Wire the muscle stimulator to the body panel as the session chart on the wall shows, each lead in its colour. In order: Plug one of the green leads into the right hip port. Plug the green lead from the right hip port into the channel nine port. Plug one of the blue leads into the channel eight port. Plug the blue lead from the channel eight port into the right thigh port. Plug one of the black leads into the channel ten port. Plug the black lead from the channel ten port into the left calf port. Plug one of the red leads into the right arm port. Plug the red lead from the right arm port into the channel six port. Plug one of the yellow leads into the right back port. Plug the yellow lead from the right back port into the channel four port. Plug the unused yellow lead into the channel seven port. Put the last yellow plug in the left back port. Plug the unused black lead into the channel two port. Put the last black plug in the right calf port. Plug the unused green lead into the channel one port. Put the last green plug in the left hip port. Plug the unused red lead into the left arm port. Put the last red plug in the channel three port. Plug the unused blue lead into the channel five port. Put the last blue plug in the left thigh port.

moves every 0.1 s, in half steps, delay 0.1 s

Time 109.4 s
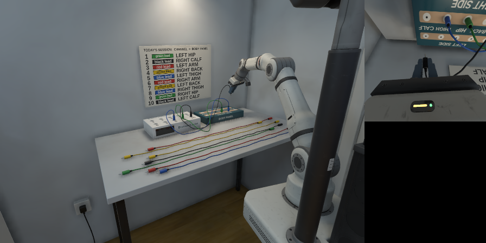C519 R578570588474579555413506450012e602521463

R499588508504510512500
R502574499
R502552499
R500526497
R500514500
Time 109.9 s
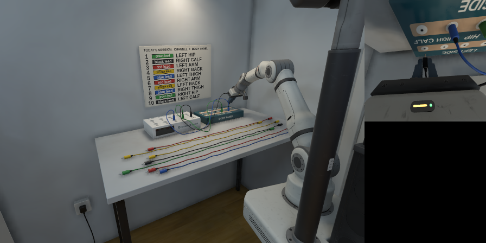C519 R577587590471576559410500456012e602522465

hold
hold
hold
R500504500
R500510500
R498514501
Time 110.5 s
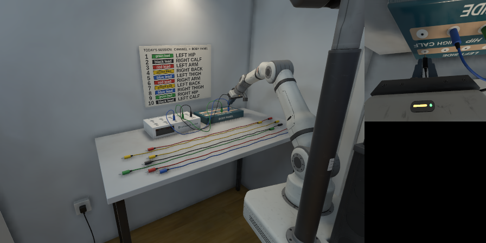C519 R577588590471576559410500456012e602523465

R500512500
R499510498
R500508497
R500508497
hold
